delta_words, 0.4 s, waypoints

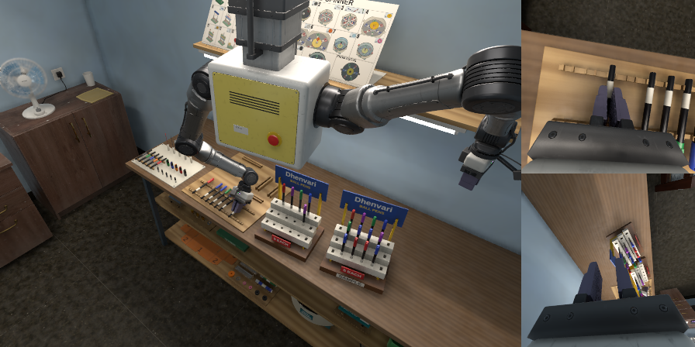R 602 638 740, 0 100 0, -74 0 -67, 24. L -125 1138 1127, -37 82 -44, -76 0 65, 8. Base. Camera 1171, -1 63 78, 100 1 0

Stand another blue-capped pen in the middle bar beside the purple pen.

R right 0 L right 5 up 40 near 7 tipaway 3 tipright 2 close 3
